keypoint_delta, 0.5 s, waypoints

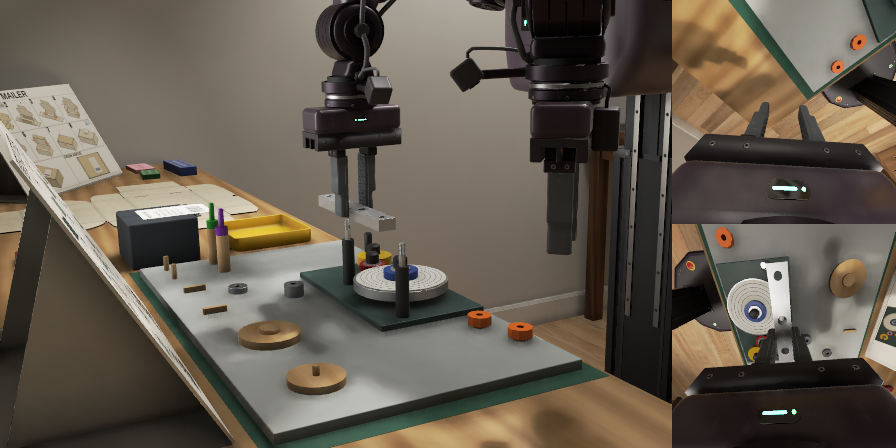R 15 200 963, 0 100 0, -91 0 -42, 21. L 199 179 703, 0 100 0, 35 0 94, 42. Base. Camera 342, -1 23 97, 100 3 0

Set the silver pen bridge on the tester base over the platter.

R521509497483501490521501508 L499500500 B500500500
